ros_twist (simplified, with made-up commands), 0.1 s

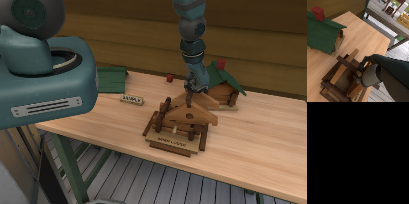R 461 80 1022, -26 43 -87, 70 -53 -47, 0, tips 18 52 119, 23 70 99, 5 41 64. Base. Camera 132 -428 1375, 30 76 -57, 93 -35 2

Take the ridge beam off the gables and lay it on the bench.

twist: {linear: {x: 0.060, y: -0.051, z: 0.047}, angular: {x: 0.02, y: 0.05, z: -0.22}}
gripper: {position: 0.000}
thumb: {thumb_x: 0.000, thumb_y: 0.000, thumb_z: 0.000}
index: {index_x: 0.000, index_y: 0.000, index_z: 0.000}
middle: {middle_x: 0.000, middle_y: 0.000, middle_z: 0.000}
cmd_vel: {linear: {x: 0.000, y: 0.000}, angular: {z: 0.00}}
